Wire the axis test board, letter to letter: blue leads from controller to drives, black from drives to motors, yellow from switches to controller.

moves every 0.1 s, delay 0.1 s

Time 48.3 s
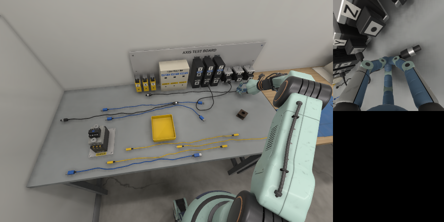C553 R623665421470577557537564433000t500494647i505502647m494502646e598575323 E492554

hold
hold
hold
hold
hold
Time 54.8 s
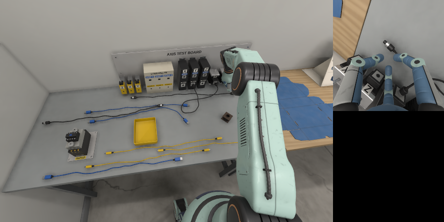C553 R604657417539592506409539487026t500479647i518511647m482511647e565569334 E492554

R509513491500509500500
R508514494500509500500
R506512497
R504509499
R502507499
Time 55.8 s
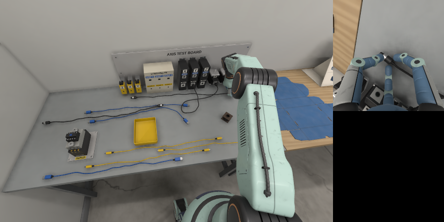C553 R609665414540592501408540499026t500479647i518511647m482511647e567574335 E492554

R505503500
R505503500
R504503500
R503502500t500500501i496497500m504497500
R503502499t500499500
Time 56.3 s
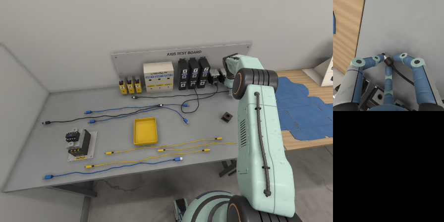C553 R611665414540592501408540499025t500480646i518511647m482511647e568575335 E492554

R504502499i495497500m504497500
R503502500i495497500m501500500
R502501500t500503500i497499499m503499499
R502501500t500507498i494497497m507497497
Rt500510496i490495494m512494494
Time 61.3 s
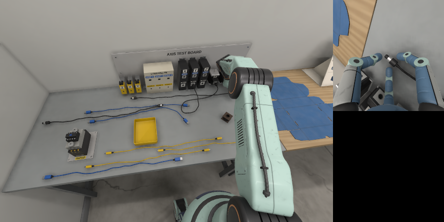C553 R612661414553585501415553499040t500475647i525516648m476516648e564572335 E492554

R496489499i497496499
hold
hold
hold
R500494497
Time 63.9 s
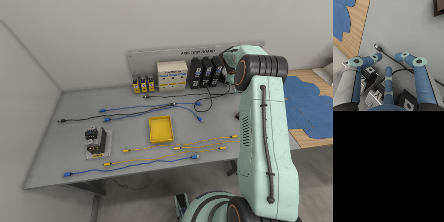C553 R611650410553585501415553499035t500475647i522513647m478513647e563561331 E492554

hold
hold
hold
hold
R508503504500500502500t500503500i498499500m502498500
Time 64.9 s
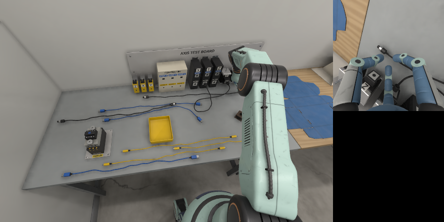C553 R622655414543590501410543496023t500480645i517510645m483510645e573575334 E492554

R513505506t500502499i497498499m503498499
R508503504500499501500t500499500i500500501m500500501
Rt500503499i496497499m504498499
R501501500t500499501i501500501m499500501
Rt500503499i496498498m504498498
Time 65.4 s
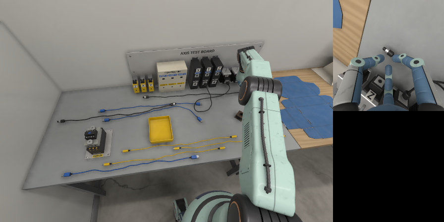C553 R626657417539592502408539495019t500482645i515508645m485509645e576583334 E492554

Rt500498501i503502501m497502501
Rt500498501
Ri504502502m496502502
hold
hold
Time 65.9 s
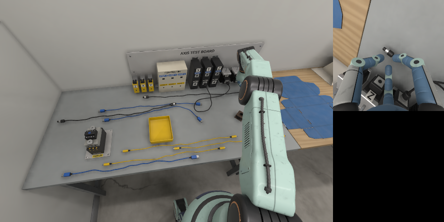C553 R626657417539592502408539495024t500480646i517510646m483510646e576583334 E492554

R501504499501501500500
R501509498
R502512498500501500500
R503513498
R504512499
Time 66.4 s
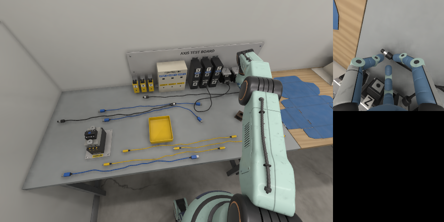C553 R627661416539592502408539496025t500480646i517510647m482510647e577584334 E492554

R504510500
R502507500
R500505500
R500503500
hold
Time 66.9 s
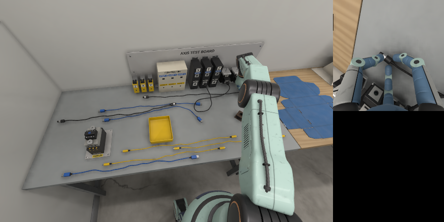C553 R628665416539592502408539496025t500479646i517510647m482510647e577587335 E492554

hold
R502502500
R504503500
R505503500
R505503500
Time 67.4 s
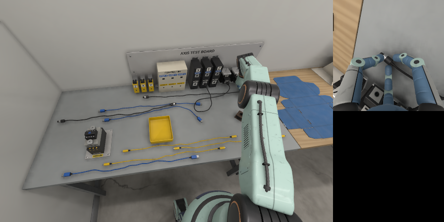C553 R630665416540592502408540497024t500480646i517510647m482510647e578589335 E492554

R504503500500500501500t500500501
R503503500t500499501i496498500m504498500
R503503500
R503503500i496497500m505497500
R503502500i495497500m505497500
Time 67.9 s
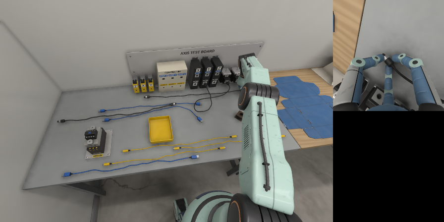C553 R631665416539592502408539497021t500479647i515508647m485509647e579591334 E492554

R503502500t500503498i497499498m503498498
R503501500t500508497i493498496m507497496
Rt500510496i490496495m509496495
Ri490495495m511495495
Rt500508497i489494495m511494495
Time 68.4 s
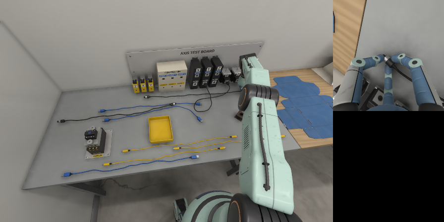C553 R632665416539592502408539497019t500481646i514508646m486508647e579592334 E492554

R500498500
R500496500
R500493500m511494494
R501490500
R501483499
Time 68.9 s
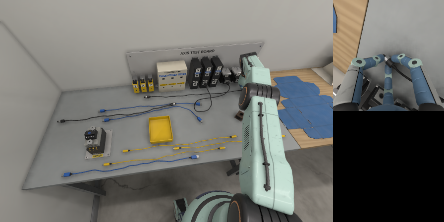C553 R632663416539592502408539496017t500483645i514507646m486507646e579590334 E492554

R500475497m512496494
R501462494t500503499
R502452490i489497495m513496494
R502444488
R502439486i489498495m513496494
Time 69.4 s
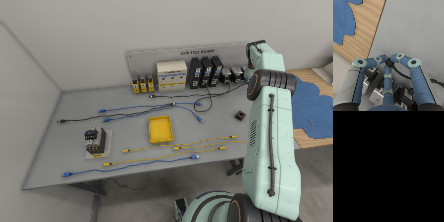C553 R633641412539592502408539497015t500484645i514506646m485507646e579569330 E492554

R502439486
R502438486m513497494
R502440486i488498495
R502440486
R502445487
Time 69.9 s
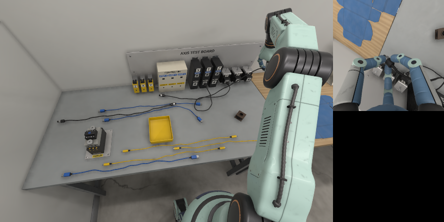C553 R634607405539592502408539497015t500485645i514506646m486507646e578550322 E492554

R502449489i488498494m513497494
R502459491
R502470493t500502499
R501484496i488499495
hold
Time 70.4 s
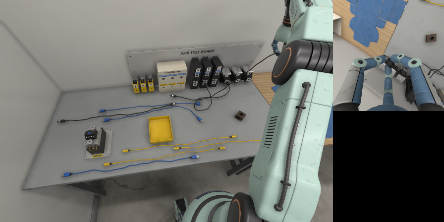C553 R635588400539592502408539496015t500485645i514507646m486507646e578546320 E492554

Ri487499495
hold
Rt500501499
Ri487498494
Rt500501500m514497494
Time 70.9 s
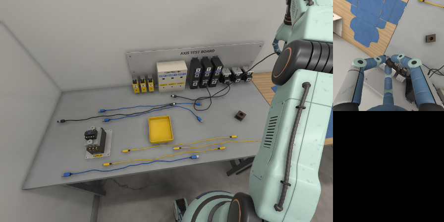C553 R635588400539592502408539496015t500485644i513507646m485508646e578547320 E492554

Rt500501500
Ri487499494
Rm514497493
hold
hold
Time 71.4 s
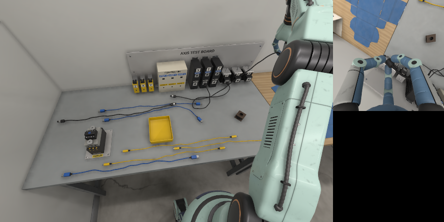C553 R635588400539592502408539496015t500485645i513507646m485508646e578547320 E492554

Rt499500500
hold
B500499500
Rm515498493 B500495500
B500488499
B500480499
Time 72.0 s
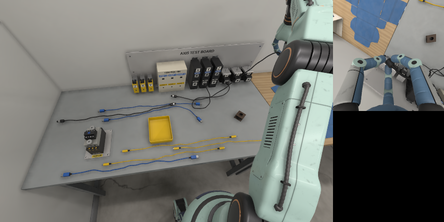C553 R635587400539592502408539497016t500484645i513507646m486508646e579546320 E492554

B500474498
B500470498
B500470498
B501474499
B501480499
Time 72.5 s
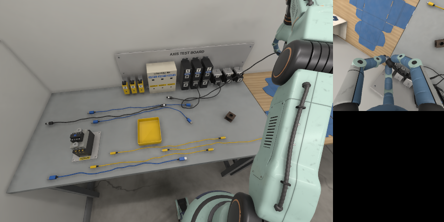C553 R635588400539592502408539496016t500484645i514507646m486508646e577547320 E492554

B500488499
Rm514497493
hold
hold
hold
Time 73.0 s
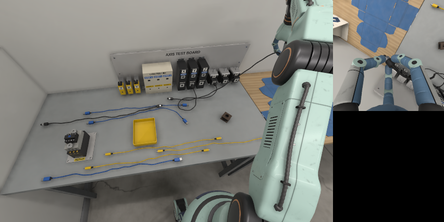C553 R635587400539592502408539496016t500484645i514507646m486508646e579547320 E492554

hold
hold
hold
hold
hold
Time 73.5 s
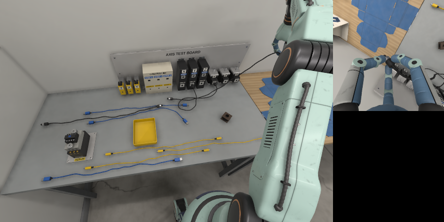C553 R635588400539592502408539496016t500484645i514507646m486508646e578547320 E492554

R493506507500499500500t500502499i483497492m519494490
R486514514499497499500t500508497i477493487m525491485
R485526515497493496500t500510496i475492485m527490483
R488535512496488493500
R492535507496484490500t500507496i474493484
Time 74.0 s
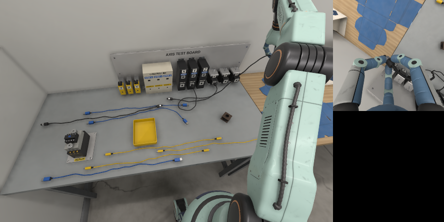C553 R629598406544590503411544485014t500487644i513507646m486508646e574548322 E492554

R494530503497481488500m525491484
R495529502498478488500
R496528501500476489500i475494485
R497527500501475491500t500506497m526491484
R497527500501474492500
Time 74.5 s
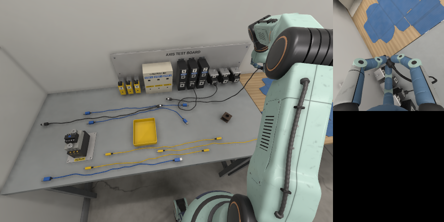C553 R628614408557579522436559452013t500487644i513507645m486508646e568536315 E492554

R498528500502474494500
R498529500503474497500t500505498
R499528500504474499500
R500528500504474500500i474494485
R500529501505474502500m526492484
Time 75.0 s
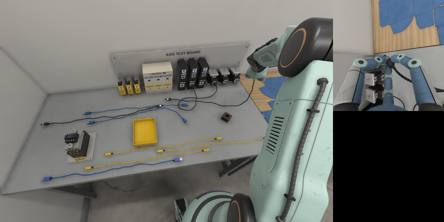C553 R627629409544574551470566431013t500487644i513507645m486508646e571533311 E492554

R500530503506474504500
R501530504507475505500i474495485
R501531505507475506500t500505498
R500534510507476507500
R499535516507479506500t500504498m527492483
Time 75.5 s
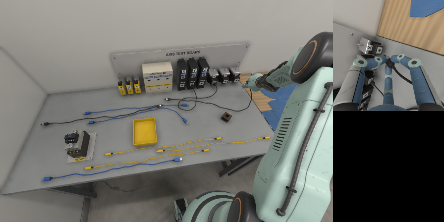C553 R625646412508569572497573431014t500487644i513507645m486508646e585543315 E492554

R498532522506485504500
R498524526504492502500
R498513524503497500500i474496485
R498506519
R499502510
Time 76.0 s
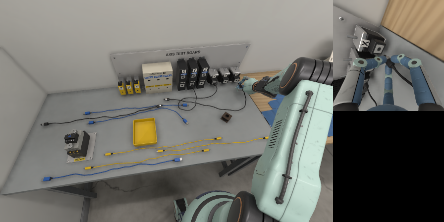C553 R623658424494564577504577436014t500487644i513507645m486508646e591559322 E492554

hold
R501500501t500503499
hold
hold
hold
